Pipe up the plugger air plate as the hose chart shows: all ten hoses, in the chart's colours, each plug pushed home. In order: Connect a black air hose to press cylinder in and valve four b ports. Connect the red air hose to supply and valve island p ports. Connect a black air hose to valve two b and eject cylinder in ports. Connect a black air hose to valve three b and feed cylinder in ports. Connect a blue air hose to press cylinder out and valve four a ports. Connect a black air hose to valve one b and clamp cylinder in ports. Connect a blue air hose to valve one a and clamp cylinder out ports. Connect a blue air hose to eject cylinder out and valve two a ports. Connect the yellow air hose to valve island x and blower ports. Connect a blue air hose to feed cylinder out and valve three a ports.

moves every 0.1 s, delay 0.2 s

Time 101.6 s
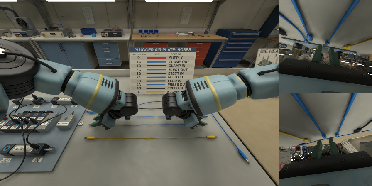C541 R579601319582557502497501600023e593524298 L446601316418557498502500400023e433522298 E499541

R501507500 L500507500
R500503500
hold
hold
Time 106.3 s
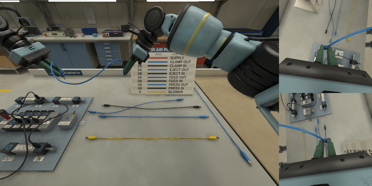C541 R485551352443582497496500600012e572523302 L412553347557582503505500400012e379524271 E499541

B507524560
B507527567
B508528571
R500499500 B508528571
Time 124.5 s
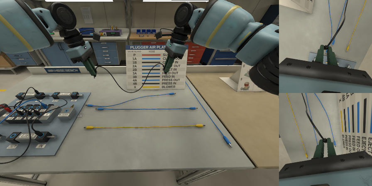C541 R534556365478598497493501600012e581519300 L445557357522598503507502400012e402517287 E499541

R467494503499500519500 L499494498500499481500
R469494503500500517500e497507503 L499494499500499483500
R477495502500500513500 L499495498500500487500
R485496501500500509500 L500496498501500492500
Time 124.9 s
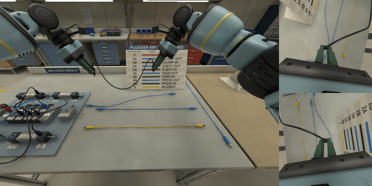C541 R519553366452588495491501600012e578524302 L445554356548588505509500400012e393522283 E499541

R493498501 L500498499500500496500
hold
hold
hold
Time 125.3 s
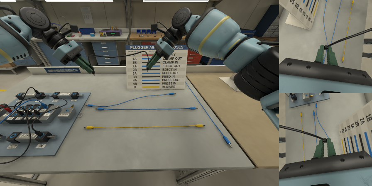C541 R513552367443582495491500600012e577526302 L445553355557582505509500400012e389526281 E499541

hold
hold
B501501504
B505505514
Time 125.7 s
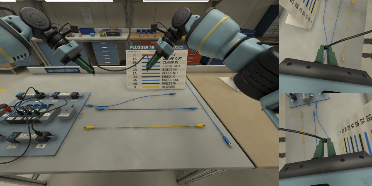C541 R513552367443582495491500600012e577526302 L445553355557582505509500400012e389526281 E499541

B510509528
B515514541
L498502502 B518518553
B521521562
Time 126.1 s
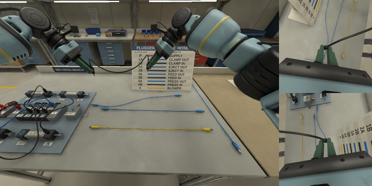C541 R513552367443582495491499600012e579526301 L445553355557582505509500400012e391526282 E499541

B523523569
B524524572
B524524572
B522523569
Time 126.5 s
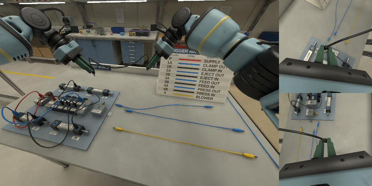C541 R513552367443582495491500600012e581526299 L445553355557582505509500400012e393526283 E499541

B520521563
B518518554
B515514542
B510509529
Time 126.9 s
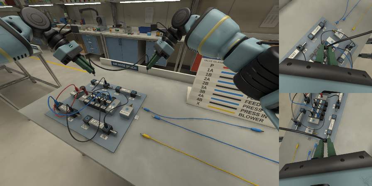C541 R513552367443582495491500600012e580526299 L445553355557582505509500400012e393526282 E499541

B505504515
hold
hold
hold
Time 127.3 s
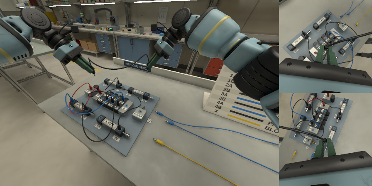C541 R513552367443582495491500600012e578525302 L445553355557582505509500400012e390526281 E499541

hold
hold
hold
hold
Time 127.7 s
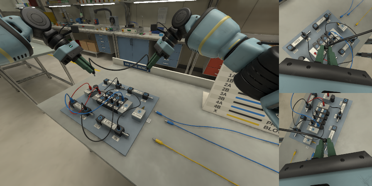C541 R513552367443582495491500600012e577526302 L445553355557582505509500400012e390526281 E499541

R500508500 L500508500
R499517499 L499517500
R499530499 L499530501
R499539499 L498538501
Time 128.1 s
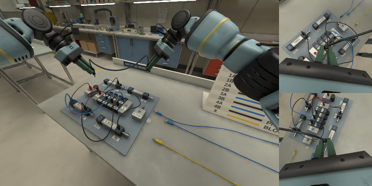C541 R513554367443582495491499600012e578526302 L445556355557582505509500400012e389526281 E499541

R500543499 L498543501e493517497
R499542499 L498542501e495515498
R500537499 L500537500
R500531500 L500531501
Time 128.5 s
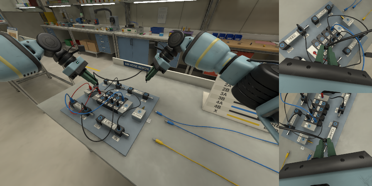C541 R512571366443582495491500600012e582535303 L444573355557582505509500400012e387533280 E499541

R500522500 L500522500
R500514500 L499514500
R500506500e500500501 L499506500
R500502500e500497501 L500502500
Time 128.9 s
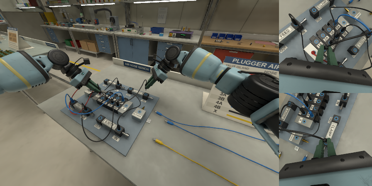C541 R512584366443582495491500600012e584543303 L444585355557582505509500400012e386540280 E499541

Le500497500
hold
hold
hold
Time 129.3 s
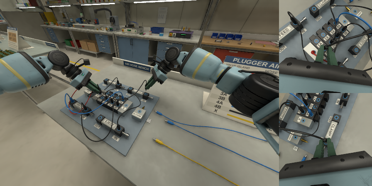C541 R512584366443582495491499600012e584542303 L444585355557582505509500400012e386540280 E499541

hold
R501500500
L501500499
hold
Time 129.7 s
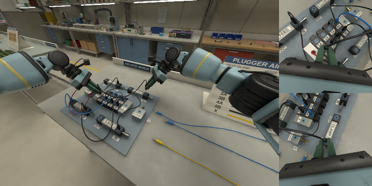C541 R512584366443582495491499600012e584542303 L444585355557582505509500400012e386540280 E499541

hold
hold
R500503499 L500503501
R500506498 L500506500
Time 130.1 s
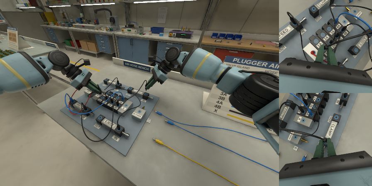C541 R513584366443582495491500600012e584542303 L444585355557582505509500400012e386540280 E499541

R500510498 L500510500
R500512498 L500512500
R500512498 L500512500
R500510499 L500511500
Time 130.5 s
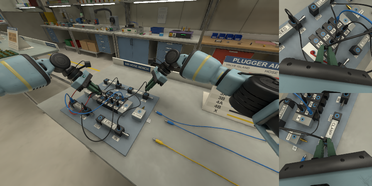C541 R513587365443582495491500600012e585543303 L444588355557582505509500400012e386541280 E499541

R500508500 L500508500
R500506500 L500506501500499500500
R500505500499500500500 L500506501
hold
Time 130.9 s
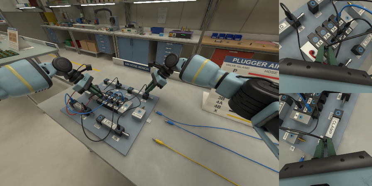C541 R513591365443582496491499600012e586546303 L444592355557582505509500400012e385543281 E499541

L500505501500500500500
hold
hold
R500506500 L500507501
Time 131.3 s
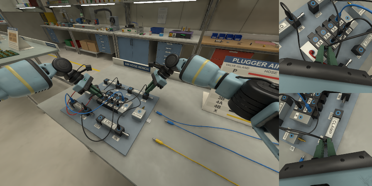C541 R513591365442581495491499600012e586546303 L444592355558582505509500400012e385543280 E499541

R500509500 L500510501
R500513500 L500512501
R500514500 L500514501
R500516500 L500516501
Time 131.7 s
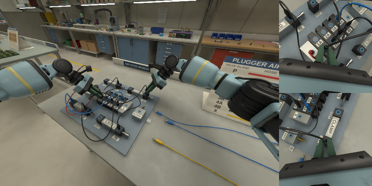C541 R513592365442581495491499600012e586547303 L444593355558581505509500400012e385544280 E499541

R500517501 L500518502
R499517501
L500514501
hold
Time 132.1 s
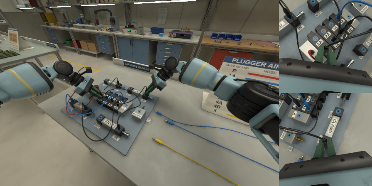C541 R513594366441581496491499600012e586548303 L444595356559581506509501400012e385545281 E499541

hold
R500509500 L500510501
R500506500 L500506501
R500502500 L500502501e501495501
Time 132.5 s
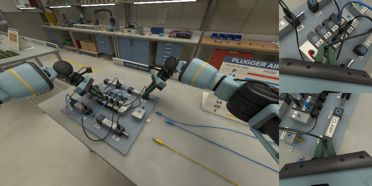C541 R513594366441581496491499600012e585548304 L444595356559581506509501400012e385545281 E499541

R500499500 L500499501
R500498500 L500498501
hold
hold
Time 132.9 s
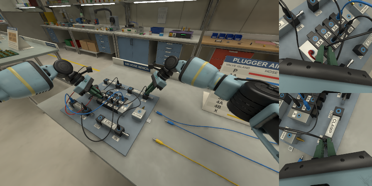C541 R513593365443582495491500600012e586548302 L444594355557582505509500400012e385544280 E499541

R500498500500500500511 L500498501501500500511
hold
L500500500
R500502500 L500502500
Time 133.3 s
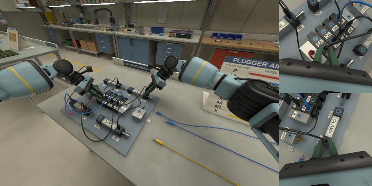C541 R513593365443582495491500600023e585547303 L444594355557582505509500400023e385544280 E499541

hold
R500502500 L500502500
R500502500 L500502500
R500502500 L500502500
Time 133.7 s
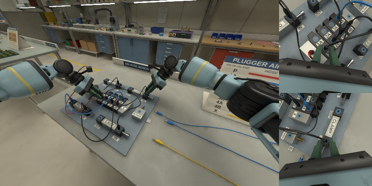C541 R513593365443582495491500600023e585547303 L444594355557582505509500400023e385544280 E499541

hold
R503498500 L498498500
R506493500 L495493500
R511484501e507488498 L490484499
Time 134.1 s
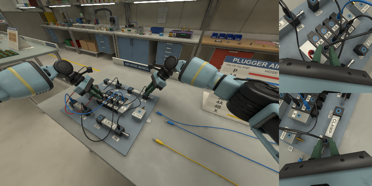C541 R513594365443582495491500600023e585548303 L444595355557582505509500400023e385544280 E499541

R515477501500500499500 L486476498500500501500
R518469500501500496500 L486469497500501504500
R518464499501499493500 L490465495500501507500
R518458499501499490500 L495460494500502510500e503473500
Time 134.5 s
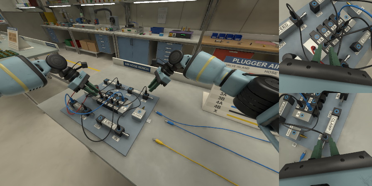C541 R518586365444583495491500600023e588544302 L439587355556583505509501400023e384541279 E499541

R518457498501499487500 L498457493500502513500e509468503
R519459497501500485500 L501459491500503515500e512468504
R521465496501499485500 L502466490501503516500
R526475496502499484500 L503476489501503516500
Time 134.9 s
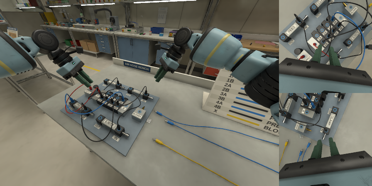C541 R526567365458591496490499600023e588531301 L437568352542591504506502400023e385530278 E499541

R531488496502499483500e502481494 L504488487500503517500
R534497496502499483500e506484494 L504497485500503518500
R536501495502499482500 L505501484501503518500
R537502494502499482500 L505503484501503517500
